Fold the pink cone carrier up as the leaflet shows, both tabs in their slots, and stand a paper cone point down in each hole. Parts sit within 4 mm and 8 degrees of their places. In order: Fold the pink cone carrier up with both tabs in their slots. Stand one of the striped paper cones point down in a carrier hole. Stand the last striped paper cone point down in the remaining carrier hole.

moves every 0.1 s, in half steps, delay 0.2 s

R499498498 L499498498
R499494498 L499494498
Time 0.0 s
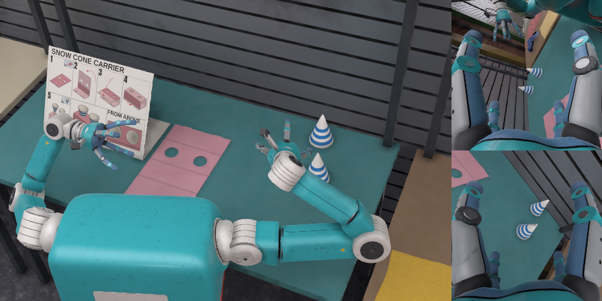C547 R527808541502550586598515489126t500427623i572500623m500572623r428500623e577830479 L413820562593508465465537414126t500573623i573500623m500427623r427500623e326874559

R499484498e501490510 L499482498e506490500
R499470498e502478516 L499468498e511478496
R499458496e501466515 L501458497502500499500e511466494
R501450496e500458511 L501450497e509458497
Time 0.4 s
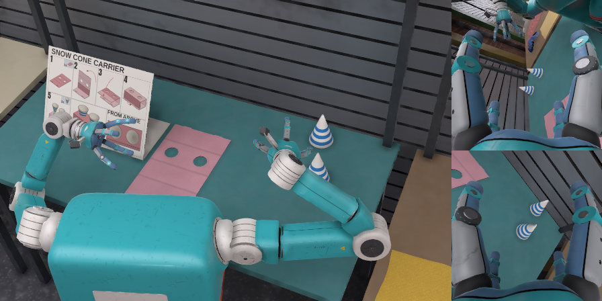C547 R527806541502550586598515489126t500427623i572500623m500572623r428500623e577829479 L413817562593508465465537414126t500573623i573500623m500427623r427500623e326873559

R499444498e499452509 L499446498e509454501
R500450500502500499500e499456504 L499450498e506458500
R500458500e499464503 L499458498e505462496
R499460498e499464503 L500460500e504464494
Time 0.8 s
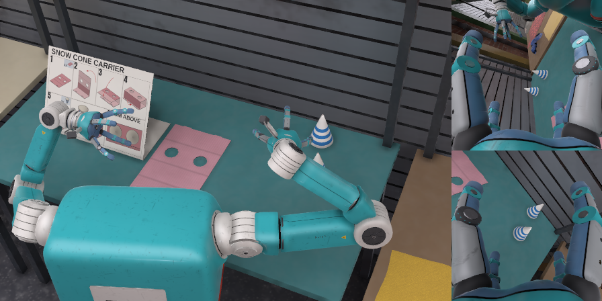C547 R527795540502550586598515489126t500427623i572500623m500572623r428500623e577819482 L413807562593508465465538414126t500573623i573500623m500427623r427500623e328864559

R499458498e499462504 L500458500e505462496
R499460498e499464504 L499460498e504464494
R500458500e499464503 L499460498e504462494
R500458500e499462503 L500458500e502462495
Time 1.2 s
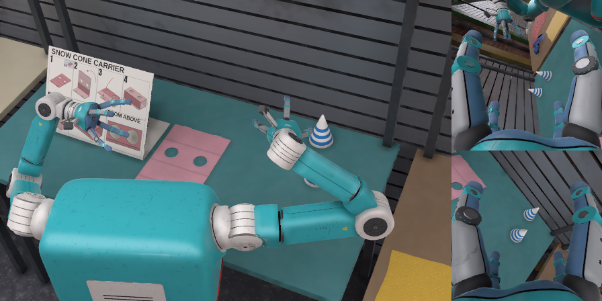C547 R527786540502550587598514489126t500427623i572500623m500572623r428500623e577811483 L413798562593508465465538414126t500573623i573500623m500427623r427500623e330855558

R499456498e499460504 L500456500e503460497
R499458498e500462506 L500456500e503460497
R500456500e500462506 L499458498e503460497
R500460500498500501500e500464506 L499460498e504464494
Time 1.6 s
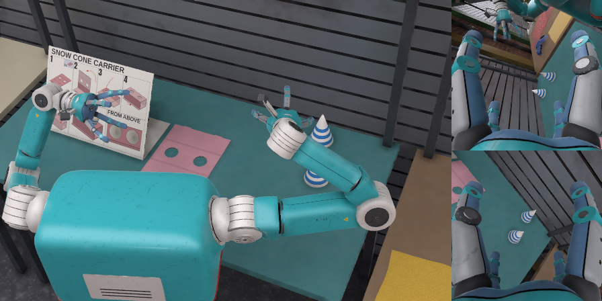C547 R527778540502550587598514489126t500427623i572500623m500572623r428500623e577802483 L413790562593508465465538414126t500573623i573500623m500427623r427500623e330847558

R500464500e499468509 L500464500e504466492
R500472500e500476511 L500470500e503472490
R500482500e500488511 L500484500498500501500e504484492
R499492498e500498511
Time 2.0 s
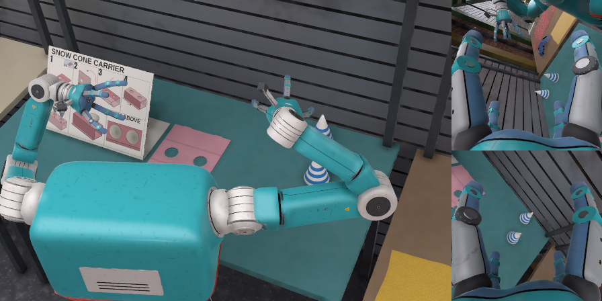C547 R527770541502550586598515489126t500427623i572500623m500572623r428500623e577794485 L413782562593508465465538414126t500573623i573500623m500427623r427500623e331839557

Re500502506
hold
hold
hold
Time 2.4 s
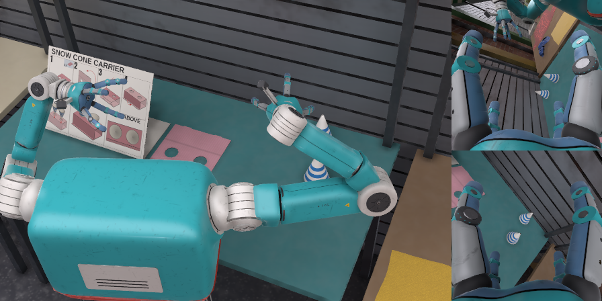C547 R527769541502550586598515489126t500427623i572500623m500572623r428500623e577793487 L413781562593508465465537414126t500573623i573500623m500427623r427500623e332837555

B496500498
B483500494
B468500488
B460500484
B460500482
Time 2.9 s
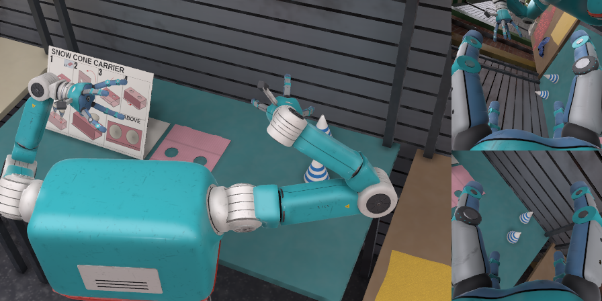C547 R527769539503551586598515488126t500427623i572500623m500572623r428500623e576793483 L414781561593508464464536414126t500573623i573500623m500427623r427500623e332837553

B468500483
B483500490
hold
hold
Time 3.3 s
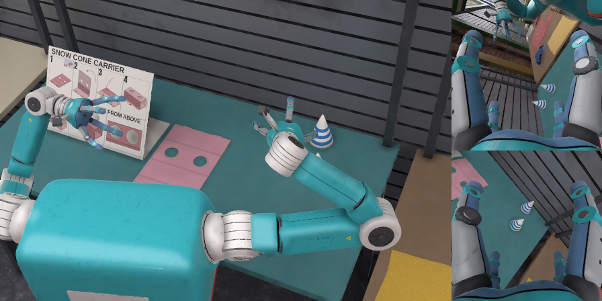C547 R527769517506550586598515485126t500427623i572500623m500572623r428500623e575793462 L415781543592508461461537416126t500573623i573500623m500427623r427500623e333837541

hold
hold
hold
hold
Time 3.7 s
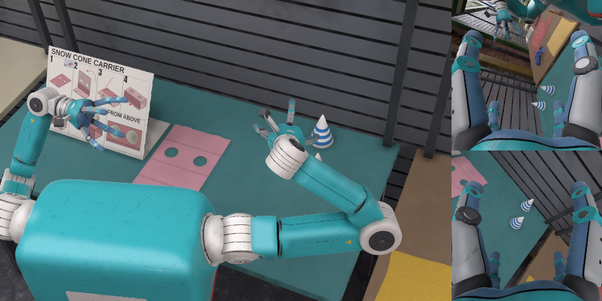C547 R527769516507551586598515484126t500427623i572500623m500572623r428500623e574793459 L415781543591508460460537416126t500573623i573500623m500427623r427500623e333837540

B500500500 E500501
E503514
E506534
E509550
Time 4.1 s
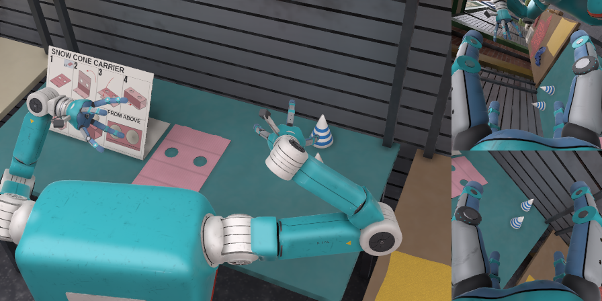C547 R527769516507550586598515484126t500427623i572500623m500572623r428500623e574793459 L415781543591508460460537416126t500573623i573500623m500427623r427500623e333837540

E509548
hold
hold
hold
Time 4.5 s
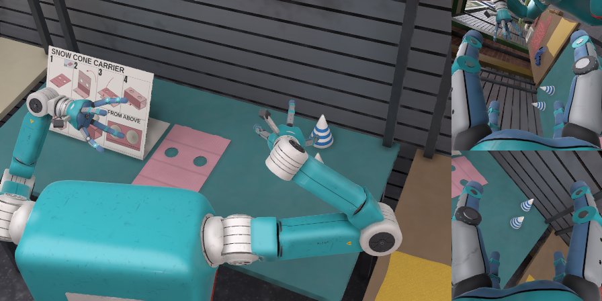C547 R527769515507550586598515484126t500427623i572500623m500572623r428500623e574793459 L415781543591508460460537416126t500573623i573500623m500427623r427500623e333837540

hold
hold
hold
hold
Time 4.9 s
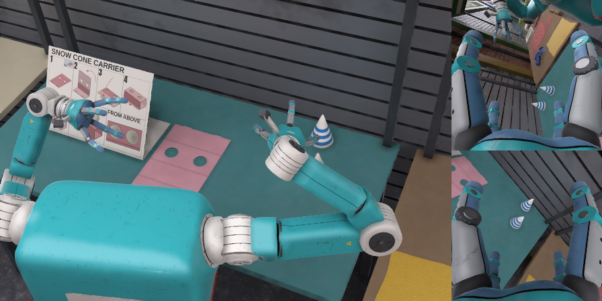C547 R527769515507550586598515484126t500427623i572500623m500572623r428500623e574793459 L415781543591508460460537416126t500573623i573500623m500427623r427500623e333837540

Lt500496502i498500501m500502501r502500501
Lt500474508i490500504m500510504r510500504
Lt500447507i471500508m500529508r529500508
Lt500427494i453500507m500547507r547500507
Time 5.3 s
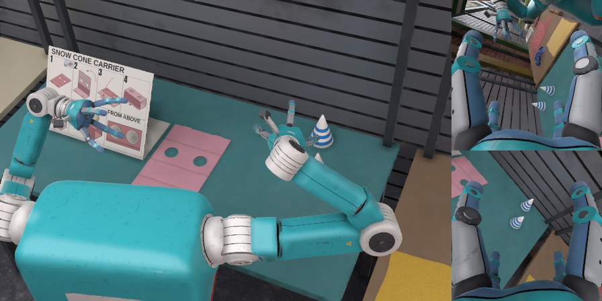C547 R527769515507550586598515484126t500427623i572500623m500572623r428500623e574793459 L415781543591508460460537416126t500572624i572500623m500428623r428500623e333837540

Lt500431480i456500503m500544503r544500503
Lt500457481i470500500m500530500r530500500
hold
Lt500494495m500503500
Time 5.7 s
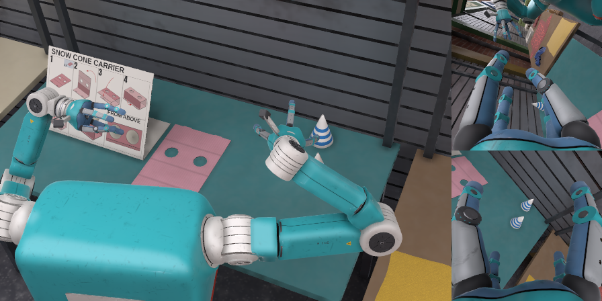C547 R527769515507550586598515484126t500427623i572500623m500572623r428500623e574793459 L415781543591508460460537416017t500497624i533500632m500467632r467500632e333837540

Lt500494495m500505499
R502498510501504519500t500507500i493500500m500493500r507500500e498506488 L502506499489498510500t500495496m500506499
R506496534500514558500t500512500i488500500m500488500r512500500e502518482 L509522501466496529500t500496497
R512496562498524588500t500511500i489500500m500489500r511500500 L514538503447492543500t500496496m500504499
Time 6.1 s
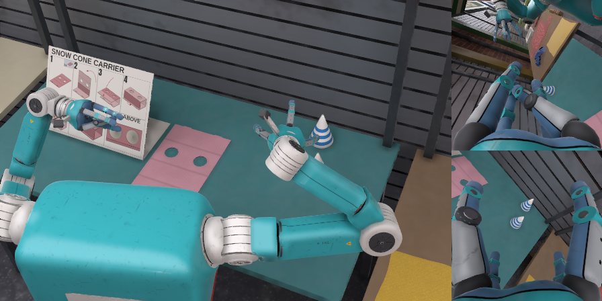C547 R527769515507550586598515484126t500427623i572500623m500572623r428500623e574793459 L415781543591508460460537416000t500482615i519500631m500475632r481500631e333837540

R516496586496526599500t500509499i490500499m500490499r510500499 L519554506441488549500t500495495m500504499
R515498599491526599500t500506500i490500500m500490500r510500500 L522564507441486549500t500496496
R514500603485526599500t500505500i489500500m500489500r511500500 L522568507443482548500t500494495m500506499
R510504603481526599500t500505500i488500500m500488500r512500500 L522568507444480550500t500495496
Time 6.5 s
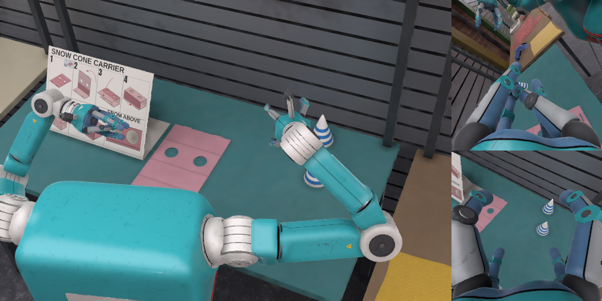C547 R529769528491551586572563470105t500441623i559500624m500559624r441500624e574796458 L418789544590520461461496408000t500481614i518500631m500476632r482500631e328833541

R503514601475524596500t500506500i489500500m500489500r511500500 L522566509446476550500t500494495
R492528594471524596500t500508500i489500500m500489500r511500500 L524566508445474548500t500495495m500505498
R476546579467524595500t500509500i488500500m500488500r512500500 L524568506447470547500
R460562559461522593500t500509500i489500500m500489500r511500500 L521568505449468548500t500496496
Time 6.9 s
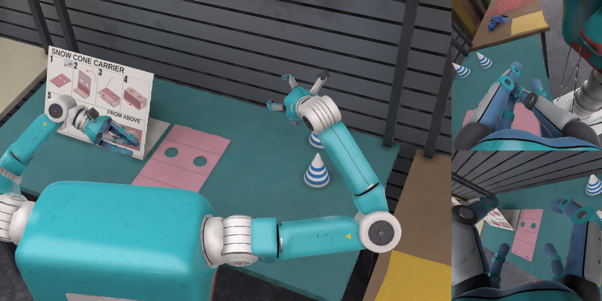C547 R531771550470549582506587450084t500448623i545500623m500545623r455500623e574794462 L423805546585536462485447416000t500481614i518500631m500475632r482500631e324828541

R450574537456520590500t500509500i494500500m500494500r506500500 L521566505449466546500t500496496
R444580521451518588500t500512500i496500500m500496500r504500500e490564521 L521566505451462546500
R439582507447518588500t500505499i490500498m500490498r510500498e489568510 L521568505453460547500t500495495
R438580499442516585500t500502500i499500500m500499500r501500500 L521568505453456547500t500497497
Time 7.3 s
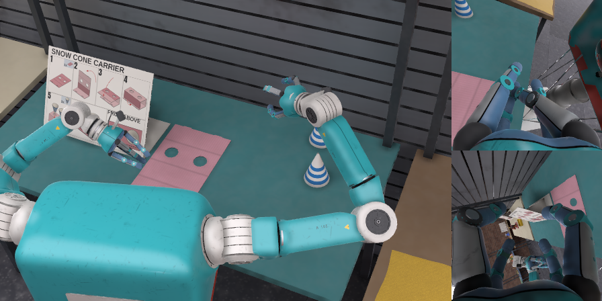C547 R524784564452544575445551434061t500459623i534500624m500534624r466500624e573801469 L427821547578551464526421444000t500480613i518500631m500477630r482500631e324825543

R438582495436514581500t500504499i496500499m500496499r504500499 L521568505454454544500t500494495
R438582493433512578500t500504500i503500500m500503500r497500500 L520568503456452544500t500497497e526502512
R439580490429512575500i503500500m500503500 L518568504458450543500t500495495e529506511
R439580490426510572500 L516568503463448543500t500496496m500504499
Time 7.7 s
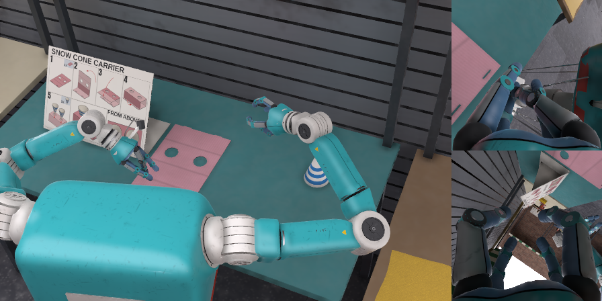C547 R510802565434538565426479437050t500466623i529500623m500529623r471500623e571814471 L432836549569565468564425487000t500480613i518500631m500476630r482500631e327822546

R439580490423508569500 L516570503464446543500t500495495
R438582488420504565500 L516570503466444540500t500497497
R438580488418502560500 L516570503468442539500t500495495
R443572491414500557500e468550518 L513564502474450533500t500498498
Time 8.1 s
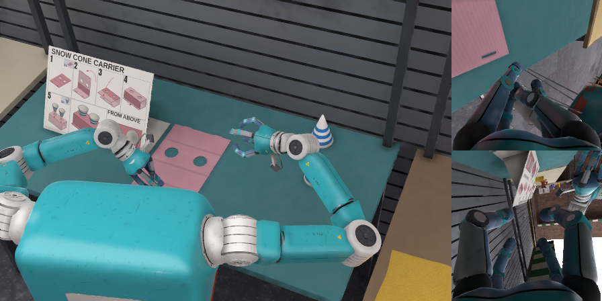C547 R496820563420530552451417472049t500469623i531500623m500531623r469500623e566826472 L435852550558577473580451534000t500479612i518500631m500476630r482500631e334823548

R457556494413498553500e470540522 L509548501487474517500
R473538495428496541500e479524518 L504530501
R486514497463498520500e491508510 L502512499
Re497502503
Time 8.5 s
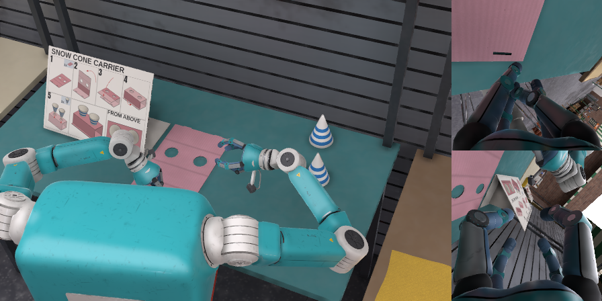C547 R485835561410522538487404525049t500469623i532500623m500532623r469500623e560836475 L438865551549584476572477566000t500480612i518500631m500476630r482500631e340826549

hold
hold
L500498500
Lt500497497
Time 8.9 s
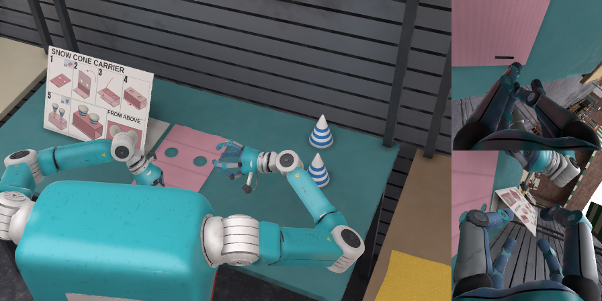C547 R483838561407518532500412548049t500469623i532500623m500532623r469500623e559837477 L438868551549584476572477566000t500480613i518500631m500476630r482500631e341826549

R501496497
Lt500498498
Lt500497497
Lt500497498
Lt500497497
L499500498
L498518501500498500500
L498540501t500498498
L498546501500498500500t500497497
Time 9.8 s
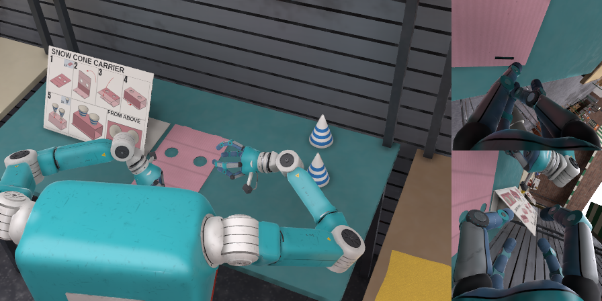C547 R483838561407518533500412547049t500469623i532500623m500532623r469500623e559837477 L438868551549584476572477566000t500480612i518500631m500476630r482500631e341826549

L499540498t500497498
R499496498 L499528498t500497497
L499518498
L499512498t500497497i502500500
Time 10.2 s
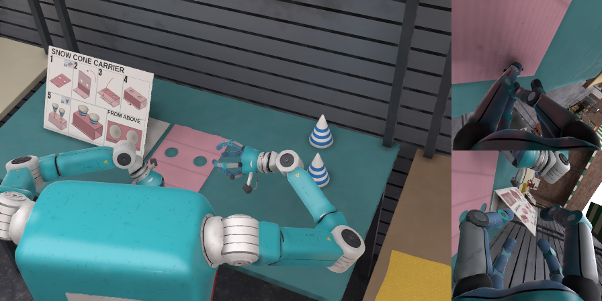C547 R483838561407518533500412547049t500469623i532500623m500532623r469500623e559837477 L438876552549584477571477567000t500480612i518500631m500476630r482500631e341831546

Li506500501
Li504500501m500504500
L501508497500500500500i506500502m500505500
Li508500502
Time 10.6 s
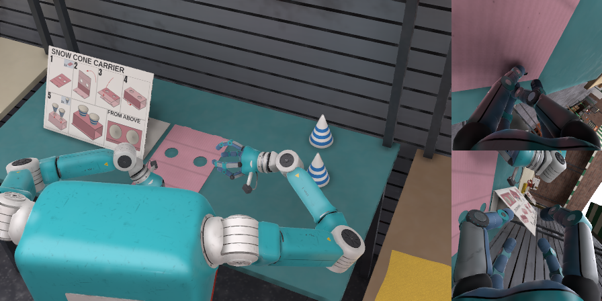C547 R483838561407518533500412547049t500469623i532500623m500532623r469500623e559837477 L438879552549584477571477567000t500480612i513500629m500477630r482500631e341832546

L499504492t500497497m500505499
L495498485i507500502m500506499
L493498481t500497497i510500502m500506498
L491498480m500503499
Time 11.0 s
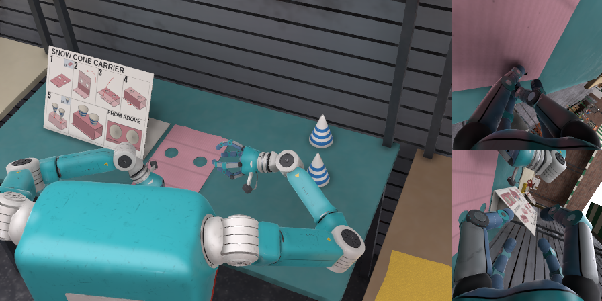C547 R483838561407518533500412547049t500469623i532500623m500532623r469500623e559837477 L438879552549584477571477567000t500481613i513500629m500478631r482500631e341832546

L491502480i512500502m500502499
L489502476t500497497i509500501
L486502462t500498498
L485502448t500497497i509500501
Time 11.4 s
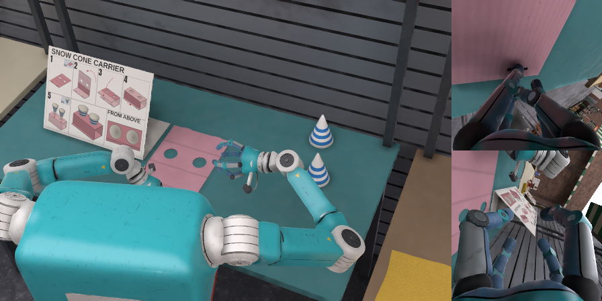C547 R483838561407518533500412547049t500469623i532500623m500532623r469500623e559837477 L436878548550584477571476567000t500480613i516500630m500477630r482500631e338832545

L485500442t500498498i509500501
L484500440t500497497i510500501
L486500439t500498498
L486500439i510500501
